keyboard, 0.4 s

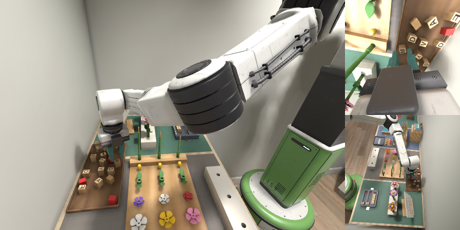R -177 447 446, 0 100 0, -84 0 -55, 26. Base. Camera 508, 4 49 87, 100 -8 0

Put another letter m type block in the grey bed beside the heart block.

> f3
